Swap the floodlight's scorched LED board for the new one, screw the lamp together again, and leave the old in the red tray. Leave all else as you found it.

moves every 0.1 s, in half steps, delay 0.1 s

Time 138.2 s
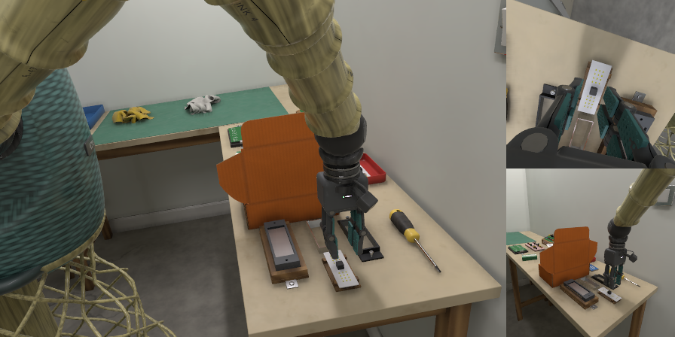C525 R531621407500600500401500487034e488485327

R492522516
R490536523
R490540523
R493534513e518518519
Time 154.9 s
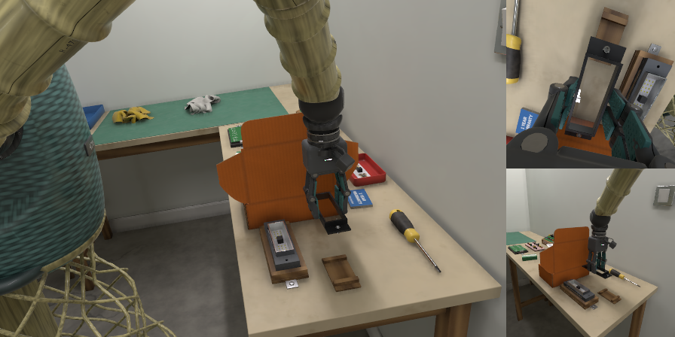C525 R524614432501600500401501487047e493478346

R399502485e480472498
R423518490e493486508
R448534493e508502517
R475536497e514514517
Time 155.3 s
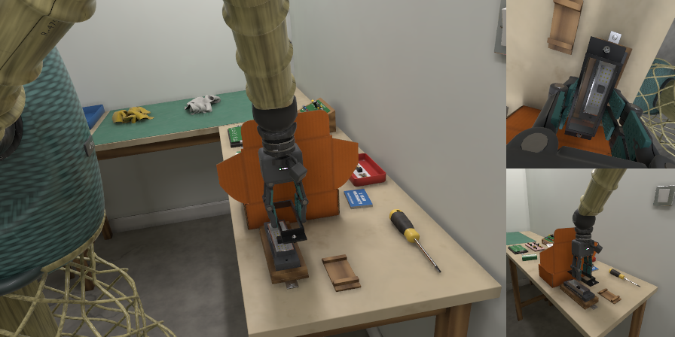C525 R503615429501600500401501487047e489472346

R493528501e513514513
R500514500
hold
hold
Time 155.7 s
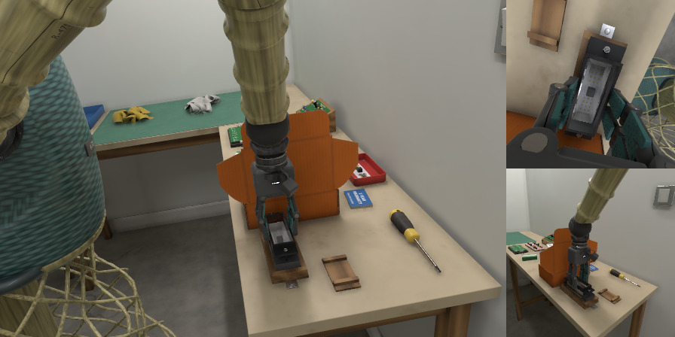C525 R500622428500600500401500487047e491474349

hold
R500502500
R500504500
R500506500
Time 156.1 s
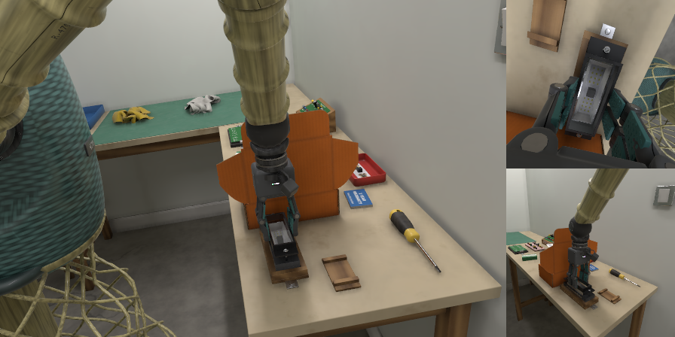C525 R500622428500600500401500487047e491474349

R500506503
R500506503
R498508501
R500510500
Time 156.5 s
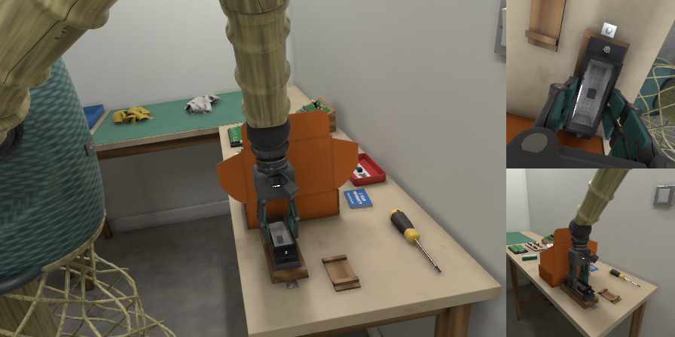C525 R500624428500600500401500487047e492475350

R500510500
R500508500
R498506501
hold
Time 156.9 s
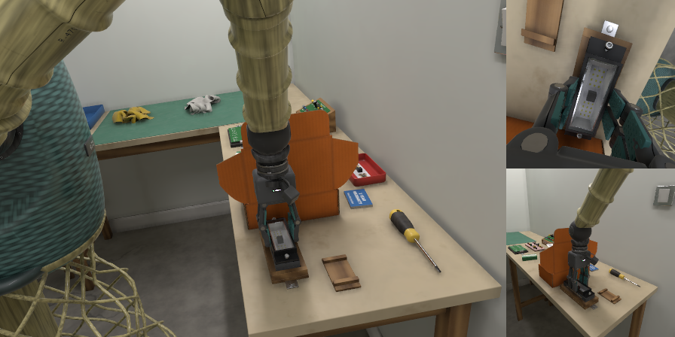C525 R500626428500600500401500487047e493476351

hold
hold
hold
R500500500
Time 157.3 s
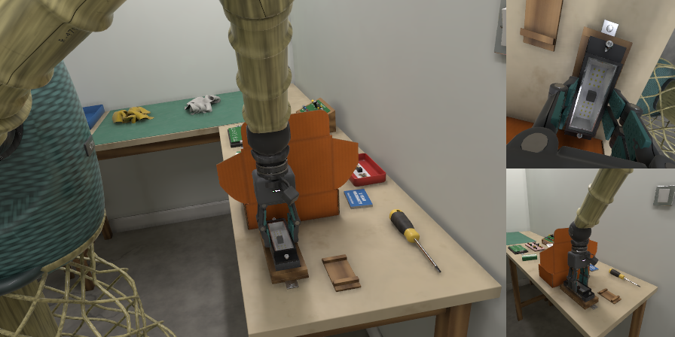C525 R500626428500600500401500487047e493476351

hold
R500498500
R500494500
R500490500
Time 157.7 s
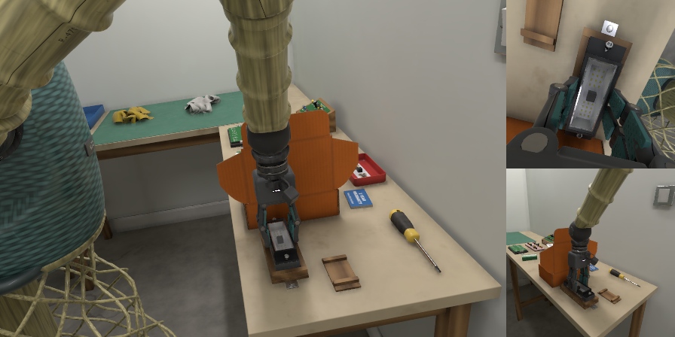C525 R500626428500600500401500487047e493476351

R500490500
R498490501
hold
hold
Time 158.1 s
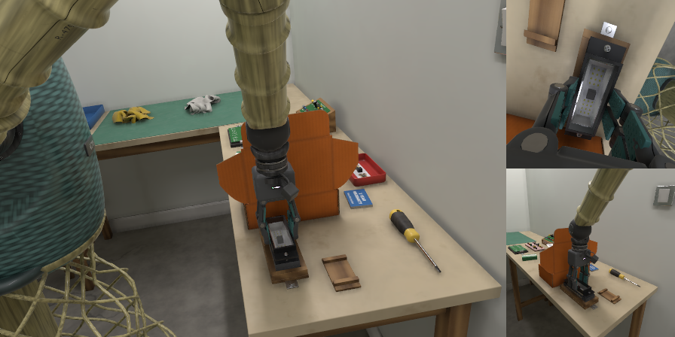C525 R500624428500600500401500487047e492475350

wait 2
R500502500
R500506500
R500508500
R500506500e504508499
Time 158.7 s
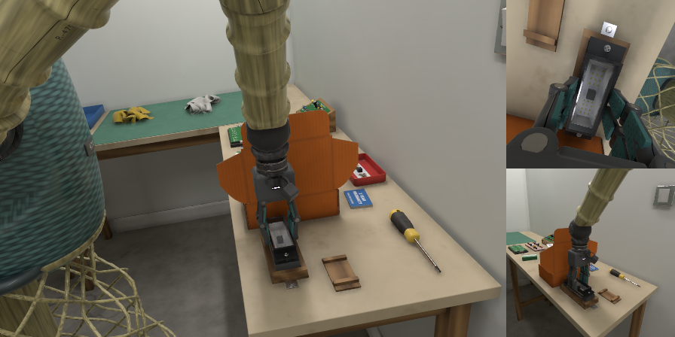C525 R500625428500600500401500487047e492475351

R500506500e504508499
R500504500e501504502
Re500502500
hold
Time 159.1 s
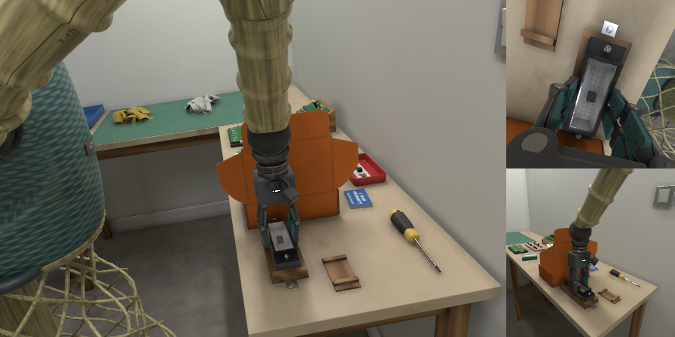C525 R500626428500600500401500487047e493476351

hold
R498496501
R498492501
R500488500
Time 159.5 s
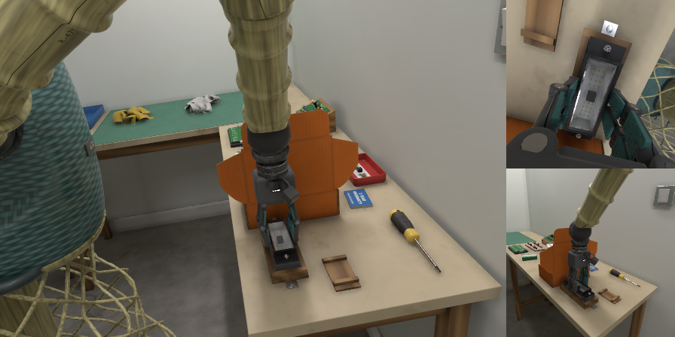C525 R500626428500600500401500487047e493476350

R500488500
hold
hold
hold
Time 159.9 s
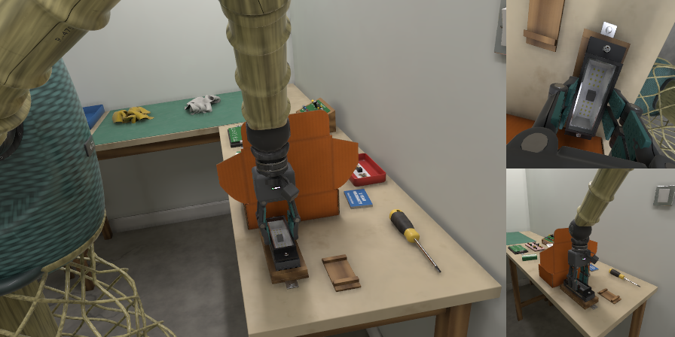C525 R500624428500600500401500487047e492475350

hold
R500500500
R500504500
R498506501
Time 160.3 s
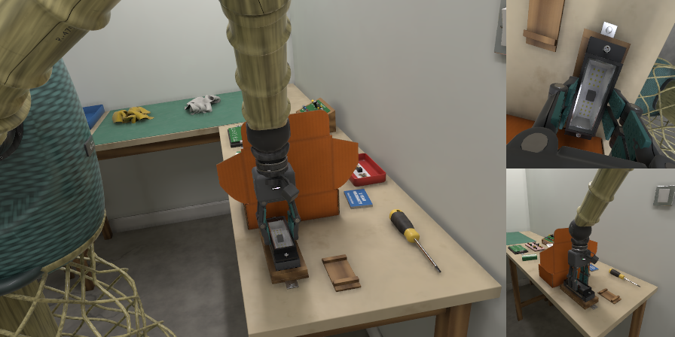C525 R500625428500600500401500487047e492475350

R498504501
R500504500
R500504500
hold
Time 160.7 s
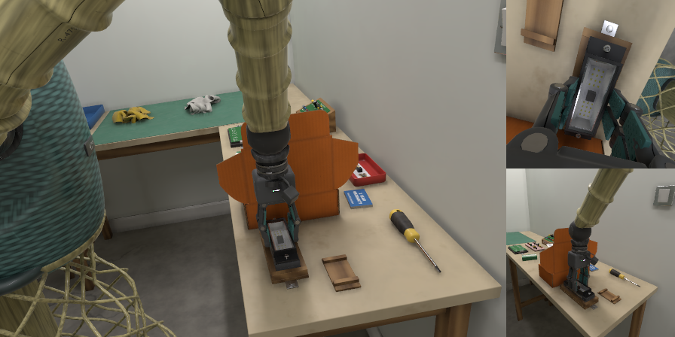C525 R500626428500600500401500487047e493476351

hold
R500500500500500500512
hold
hold
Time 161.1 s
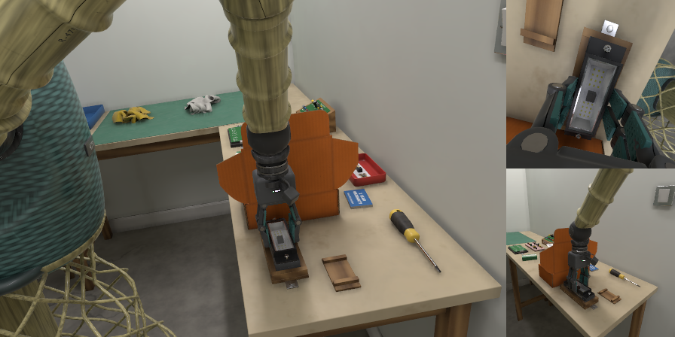C525 R500626428500600500401500487058e493476351

hold
R498498501
R498488501
R503474500
R518458504e484484477
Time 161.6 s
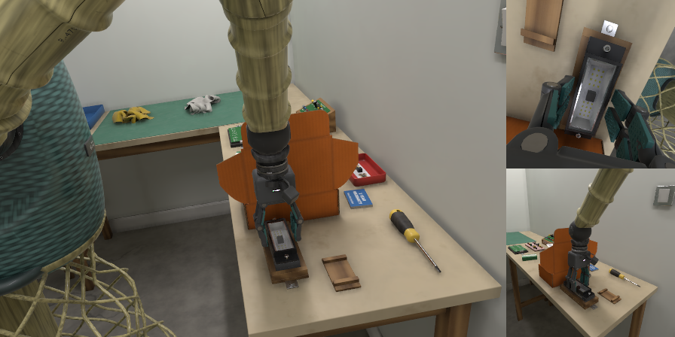C525 R500624428500600500401500487059e492475350

R539448507500500500491e486490473
R568464512e499506483
R595486517e513524497
R607496520e521534507
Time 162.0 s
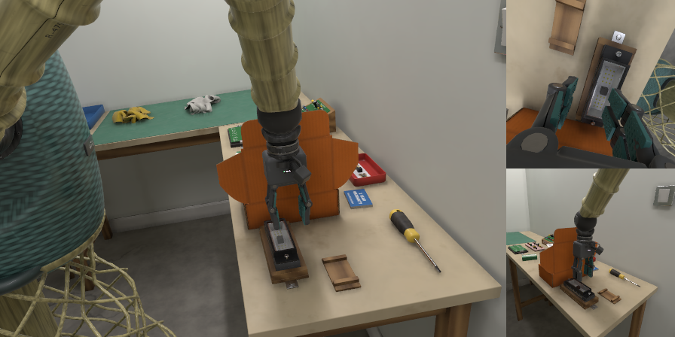C525 R509616430500600500401500487050e490474346

R609498518e523536510
R606496518e524536514
R606496518e525538519
R607498520499502498500e524538524
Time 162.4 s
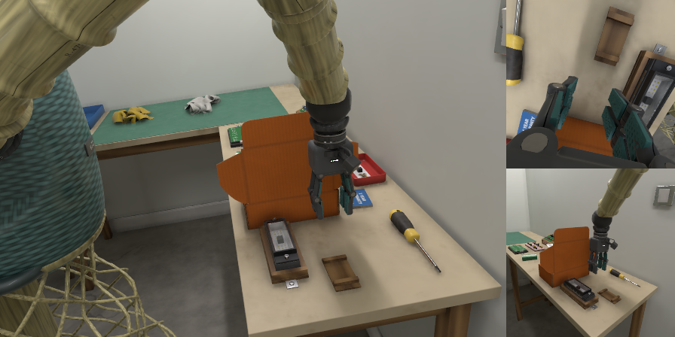C525 R536615435499600500401499487050e497484349

R608500517e525540529
R606498518500500497500e525540531
R603500518e525542531
R588516514e526544536
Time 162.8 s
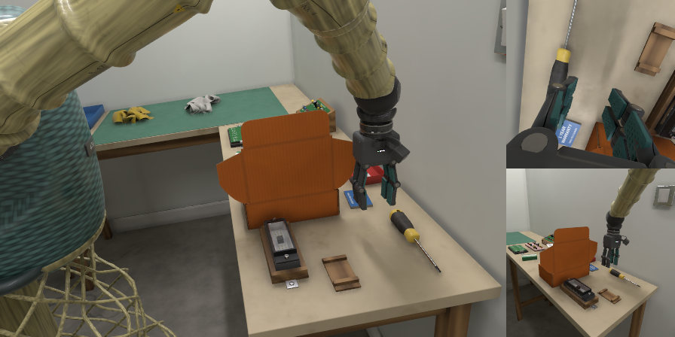C525 R556614438499600500401499488050e501491354

R567532511e523544533
R536534507e515532522
R512526503e507520509
R500514500
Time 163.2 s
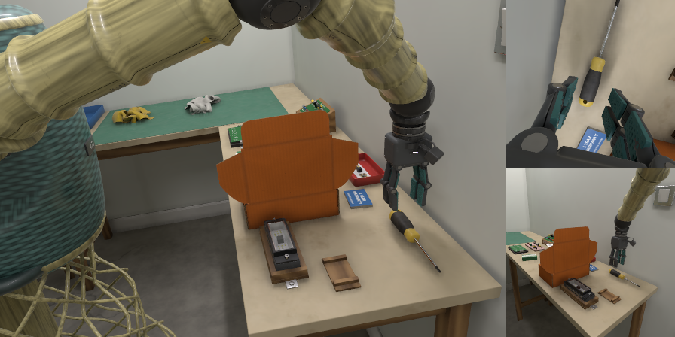C525 R571620441499600500401499487050e506501360

R498504501
hold
hold
R497510500
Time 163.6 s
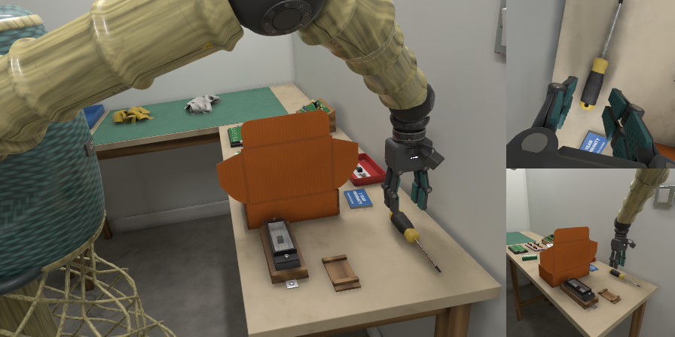C525 R572622441500600500401500487050e506502361

R494524499500502500500
R494536499
R497542500
R497542500
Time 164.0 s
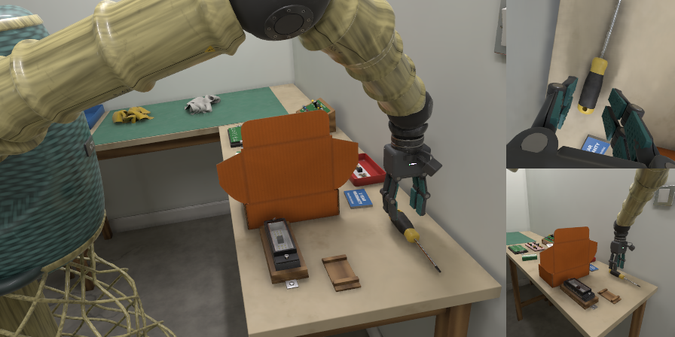C525 R571626441500600500401500488050e507504361

R500536500
R500528500e507520505
R500520500e503516498
R500508500
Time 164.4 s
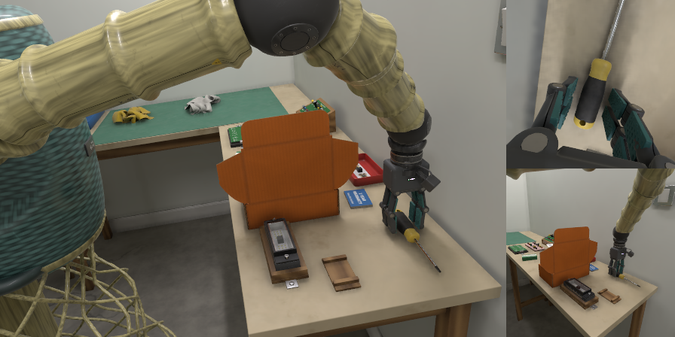C525 R571635441500600500401500488050e509508363

hold
R498498501500502500475
hold
hold
